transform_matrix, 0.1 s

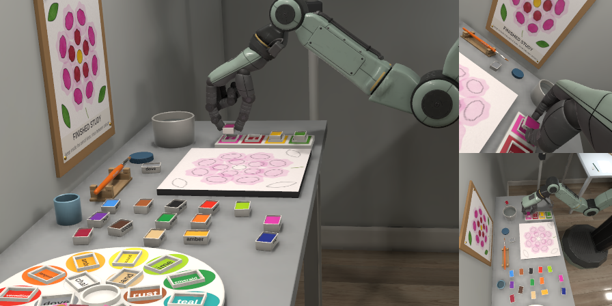R 727 -22 50, 4 0 -100, 100 3 4, 9, tips 19 37 148, 21 75 150, 9 54 75, -13 52 68. Camera 356 1390 425, 25 -93 -29, -97 -24 -5
matrix: -0.032 0.999 0.040 0.727 0.999 0.032 0.000 -0.022 -0.002 0.040 -0.999 0.050; gripper: 0.009; thumb: 0.019 0.037 0.148; index: 0.021 0.075 0.150; middle: 0.009 0.054 0.075; ring: -0.013 0.052 0.068

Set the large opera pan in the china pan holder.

matrix: -0.023 0.999 0.040 0.727 1.000 0.023 -0.001 -0.024 -0.002 0.040 -0.999 0.046; gripper: 0.000; thumb: 0.020 0.045 0.146; index: 0.022 0.067 0.147
